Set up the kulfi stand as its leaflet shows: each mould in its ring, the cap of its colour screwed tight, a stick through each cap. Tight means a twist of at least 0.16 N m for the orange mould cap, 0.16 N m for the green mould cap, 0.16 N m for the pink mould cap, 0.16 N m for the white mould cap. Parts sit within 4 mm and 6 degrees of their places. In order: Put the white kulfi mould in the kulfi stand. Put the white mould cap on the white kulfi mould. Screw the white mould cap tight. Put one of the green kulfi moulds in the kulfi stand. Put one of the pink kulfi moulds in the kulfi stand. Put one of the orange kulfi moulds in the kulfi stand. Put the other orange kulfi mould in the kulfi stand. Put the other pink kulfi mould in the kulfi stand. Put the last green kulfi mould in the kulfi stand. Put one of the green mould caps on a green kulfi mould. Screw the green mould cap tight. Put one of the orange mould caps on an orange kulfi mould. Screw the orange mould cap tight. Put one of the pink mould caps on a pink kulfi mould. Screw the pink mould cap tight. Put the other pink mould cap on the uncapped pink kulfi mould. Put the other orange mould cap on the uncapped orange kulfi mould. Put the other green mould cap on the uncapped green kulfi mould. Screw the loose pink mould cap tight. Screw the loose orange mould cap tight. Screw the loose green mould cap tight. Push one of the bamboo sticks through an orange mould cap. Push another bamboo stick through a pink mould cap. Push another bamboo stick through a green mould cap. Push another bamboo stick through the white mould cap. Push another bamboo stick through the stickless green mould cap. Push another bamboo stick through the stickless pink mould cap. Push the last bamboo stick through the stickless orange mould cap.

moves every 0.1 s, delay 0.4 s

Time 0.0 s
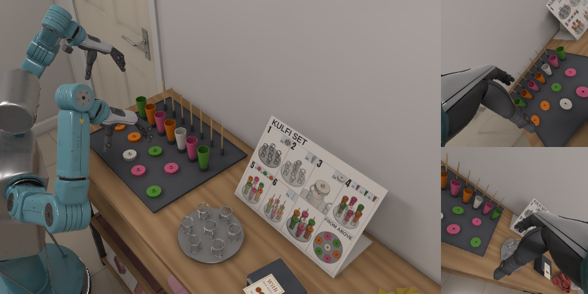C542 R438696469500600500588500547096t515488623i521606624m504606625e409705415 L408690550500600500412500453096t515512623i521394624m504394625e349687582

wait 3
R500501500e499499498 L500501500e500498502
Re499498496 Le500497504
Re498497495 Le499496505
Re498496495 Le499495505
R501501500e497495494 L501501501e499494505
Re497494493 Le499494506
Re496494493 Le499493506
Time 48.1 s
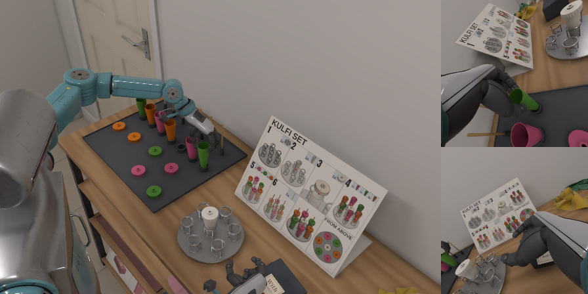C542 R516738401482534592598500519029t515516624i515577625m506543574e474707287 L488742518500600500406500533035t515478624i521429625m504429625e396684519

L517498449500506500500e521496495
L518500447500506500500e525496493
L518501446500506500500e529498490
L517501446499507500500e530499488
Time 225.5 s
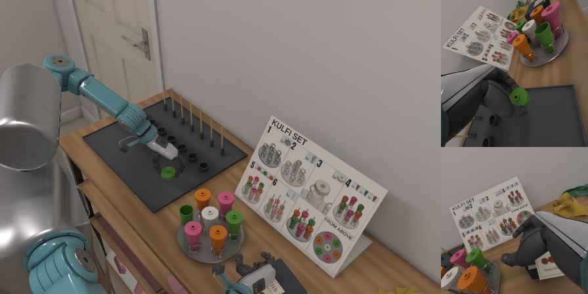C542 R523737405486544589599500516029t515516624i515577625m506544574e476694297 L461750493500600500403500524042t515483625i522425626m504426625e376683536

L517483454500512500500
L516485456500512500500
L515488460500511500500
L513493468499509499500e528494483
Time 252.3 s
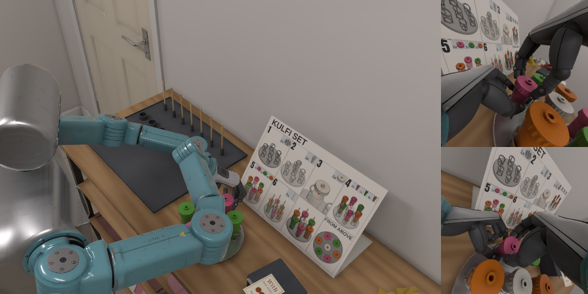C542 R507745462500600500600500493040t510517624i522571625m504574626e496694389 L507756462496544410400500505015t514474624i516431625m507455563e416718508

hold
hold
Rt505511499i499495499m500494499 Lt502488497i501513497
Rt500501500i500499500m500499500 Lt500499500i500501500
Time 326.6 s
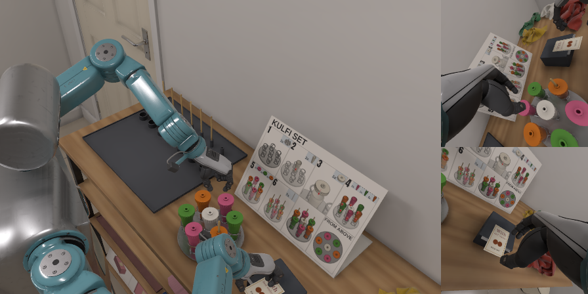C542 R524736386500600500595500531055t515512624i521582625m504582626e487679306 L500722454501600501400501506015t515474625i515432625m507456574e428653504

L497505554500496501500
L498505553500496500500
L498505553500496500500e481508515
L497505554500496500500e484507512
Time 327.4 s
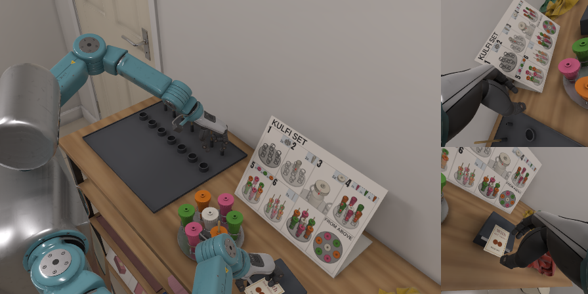C542 R523736385500600500595500531055t515512624i521582625m504582626e487679306 L498726500501600500400501494016t515475625i515432625m507456574e409659523

L498505553501496500500e496509504
L498505552501496500500
L498504547500496500500
L497504539500497500500
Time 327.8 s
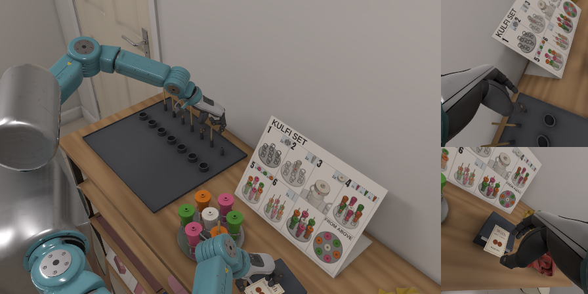C542 R523736385500600500595500531055t515512624i521582625m504582626e487679306 L496728522501600500401501488016t515475625i515432625m507456574e402664528

L498502528500498500500
L499501517
L500501508
hold
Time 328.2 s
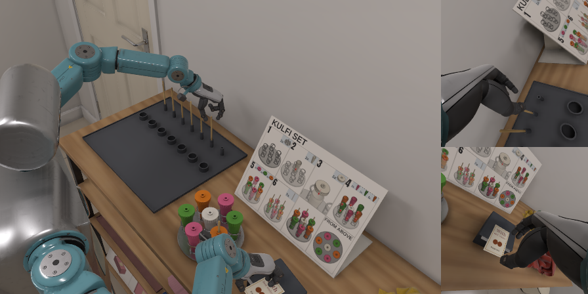C542 R524736385500600500595500531055t515512624i521582625m504582626e487679306 L495730543500600499402500482016t515475625i515432625m507456574e401669529

hold
hold
L500503500
L500507500t500496500i500503500
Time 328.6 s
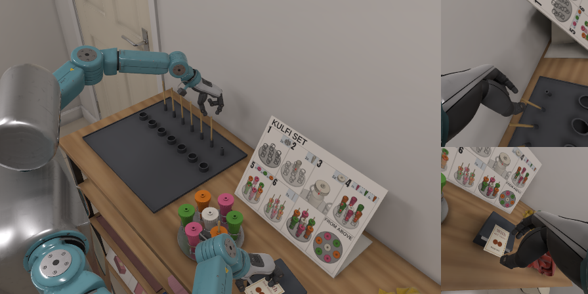C542 R524736385500600500595500531055t515512624i521582625m504582626e487679306 L495731550500600499402500481016t515475625i515432625m507456574e402672530

L501513500t500494500i500505500
L501515500t500494500
L500512500t500498500
L500508500t500497499i500503499m500500499
L500505500t500499500i500502500m500500501
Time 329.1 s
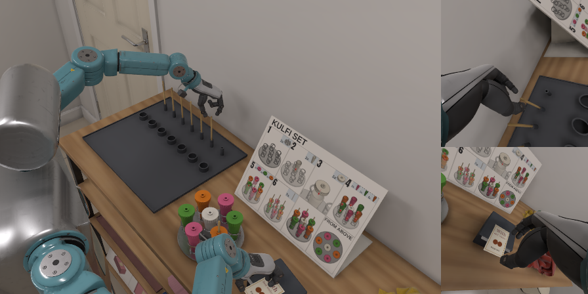C542 R523736385500600500595500531055t515512624i521582625m504582626e487679306 L495733550500600500402500481014t515473625i515433625m507456574e402672530

Lt500497499i500502499m500501500
Li500501500m500500499
Lt500499500i500501500m499500500
Lt500497501i500502501
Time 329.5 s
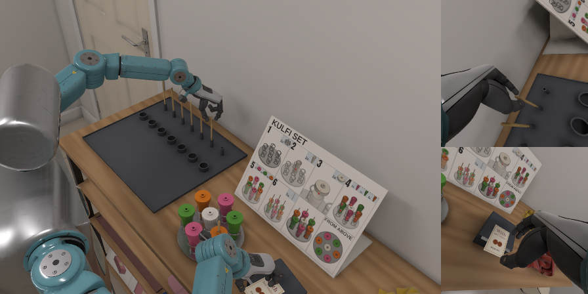C542 R523736385500600500595500531055t515512624i521582625m504582626e487679306 L495738550500600500402500481006t515468624i515438625m507456574e403675529

Li500503501m500500501
Lt500496500i501504500
Lt500494500i501506500
Lt500494500i501506500
hold
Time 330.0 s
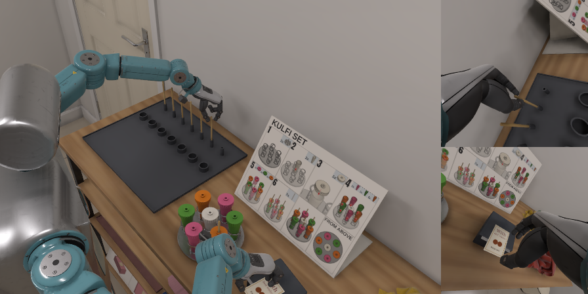C542 R524736385500600500595500531055t515512624i521582625m504582626e487679306 L495738550500600500402500481003t515466625i516439625m506456574e403675529

Lt500498498i500503498m500500499
Lt500498498m500500498
Lm500500497
hold
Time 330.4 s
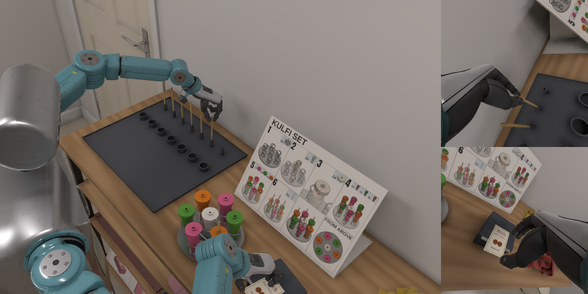C542 R524736385500600500595500531055t515512624i521582625m504582626e487679306 L495738550500600500402500481000t515461625i516444627m506456574e403675529

hold
L500494500
L500488500
L500478500e498485499
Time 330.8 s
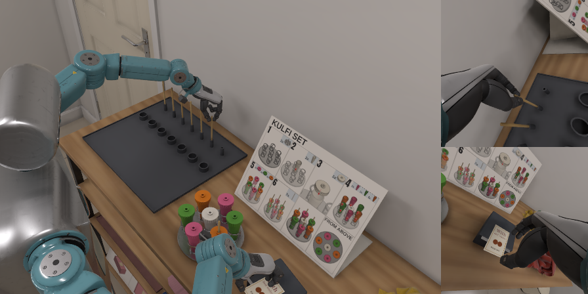C542 R524736385500600500595500531055t515512624i521582625m504582626e487679306 L495738550500600500402500481000t515462624i516444625m506456572e403675529

L500470499e497483499
L499465494e496482500
L498466487
L498472476
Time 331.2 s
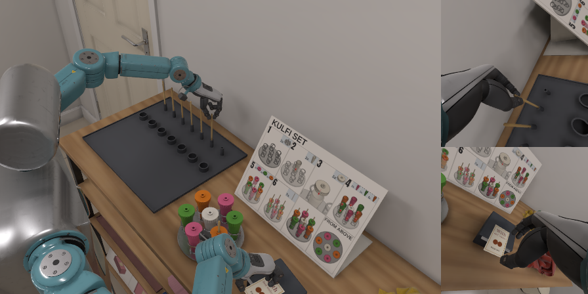C542 R524736385500600500595500531055t515512624i521582625m504582626e487679306 L495734550500600500402500481000t515462624i516444625m506456571e402674529

L497479465
L495487456
L495491450e495481497
L495493447500500501500
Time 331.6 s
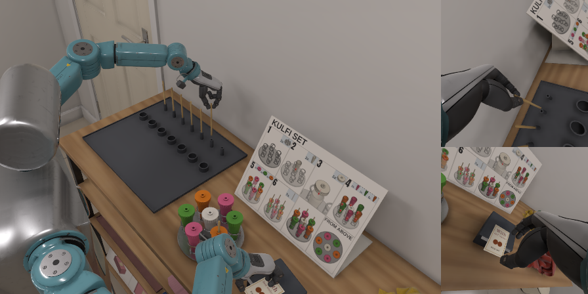C542 R524736386500600500595500531055t515512624i521582625m504582626e487679306 L495720546501600500402501481000t515462624i516444625m506456571e400666529

L495493446
L495494446
L495494446
L495494446e511483488
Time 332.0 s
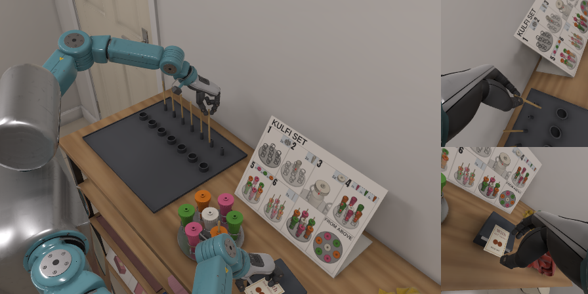C542 R523736386500600500595500531055t515512624i521582625m504582626e487679306 L493715527501600500402501481000t515462624i516444625m506456571e397659529

L495493447
L495493447
L495493446
L495494447e519483479
